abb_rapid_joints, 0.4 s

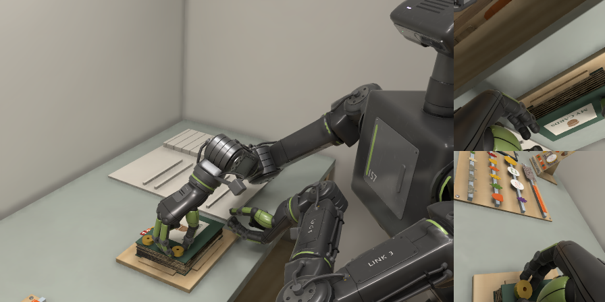R joints 44 25 -44 113 32 -90 38, 492 -76 915, 0 4 -100, 96 29 1, 17, tips 13 31 124, 24 65 125, 6 61 124, -9 40 59, -21 39 54. L joints 61 6 -97 124 8 -86 -95, 358 -143 939, 82 -57 0, 6 10 99, 14, tips 15 -32 124, 24 -61 125, 6 -61 125, -10 -40 66, -22 -40 59. Torso joints 412. Base. Camera 567 738 1528, -18 -89 -42, -98 17 7
T_ROB_R: MoveAbsJ [43.8,25.3,-44.1,112.6,31.7,-90.3,37.6], vmax, fine, tool0;
T_ROB_R: g_MoveTo 17.0;
T_ROB_R: Set_thumb [13.5,31.2,124.1];
T_ROB_R: Set_index [24.0,64.9,124.9];
T_ROB_R: Set_middle [6.2,61.4,124.2];
T_ROB_R: Set_ring [-9.5,40.4,59.2];
T_ROB_R: Set_little [-21.0,39.2,53.9];
T_ROB_L: MoveAbsJ [60.5,5.9,-97.0,124.2,7.9,-85.8,-95.4], vmax, fine, tool0;
T_ROB_L: g_MoveTo 14.1;
T_ROB_L: Set_thumb [14.9,-32.0,124.4];
T_ROB_L: Set_index [23.8,-61.3,125.3];
T_ROB_L: Set_middle [6.1,-60.9,125.0];
T_ROB_L: Set_ring [-9.7,-40.3,65.6];
T_ROB_L: Set_little [-21.7,-39.5,59.3];
Set_torso [412.0];
Set_base [0.0,0.0,0.0];

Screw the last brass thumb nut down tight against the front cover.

T_ROB_R: MoveAbsJ [43.8,24.3,-44.5,112.7,29.1,-92.0,40.6], vmax, fine, tool0;
T_ROB_R: g_MoveTo 21.8;
T_ROB_R: Set_thumb [13.7,29.2,124.2];
T_ROB_R: Set_index [24.4,67.2,124.8];
T_ROB_R: Set_middle [6.3,64.4,124.2];
T_ROB_R: Set_ring [-9.5,40.4,61.1];
T_ROB_R: Set_little [-20.9,39.2,55.6];
T_ROB_L: MoveAbsJ [60.5,5.8,-97.0,124.0,7.9,-85.8,-95.4], vmax, fine, tool0;
T_ROB_L: g_MoveTo 14.4;
T_ROB_L: Set_thumb [14.9,-32.1,124.4];
T_ROB_L: Set_index [23.9,-61.4,124.9];
T_ROB_L: Set_middle [6.0,-61.4,124.4];
T_ROB_L: Set_ring [-9.7,-40.3,65.7];
T_ROB_L: Set_little [-21.6,-39.5,59.5];
Set_base [0.0,0.1,0.0];
